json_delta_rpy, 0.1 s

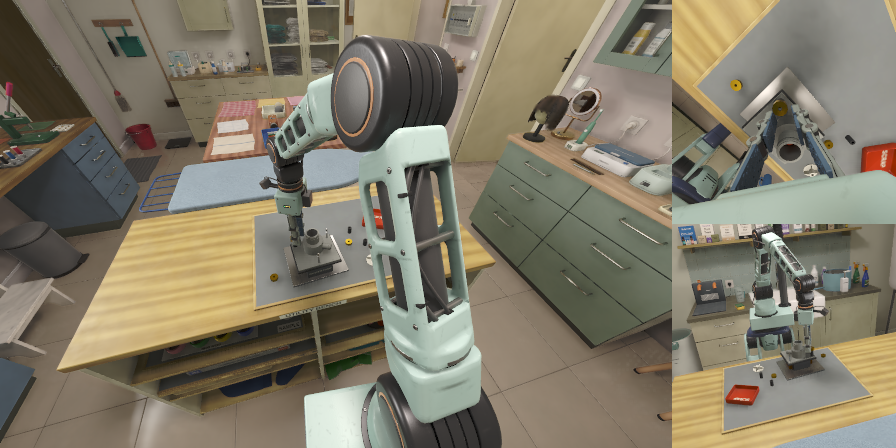R 513 160 122, 0 1 -100, 96 -29 0, 29. Base. Camera 1 122 649, 71 -11 -69, -16 -99 0

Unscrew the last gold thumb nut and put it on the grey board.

{"arm": {"position": {"x": -0.9, "y": 3.4, "z": -0.3}}}
